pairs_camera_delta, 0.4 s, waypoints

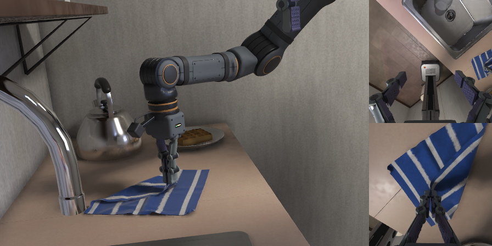R -32 117 928, 9 96 25, -75 -10 65, 2. L 172 -102 455, 9 96 26, -76 -11 64, 106. Camera 394, -8 -96 -26

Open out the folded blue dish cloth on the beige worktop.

R: position x=-44 y=-67 z=+25 rotation rx=-2.5 ry=+4.0 rz=-2.1 grip=-2 | L: position x=+0 y=+0 z=+0 rotation rx=+0.0 ry=+0.0 rz=+0.1
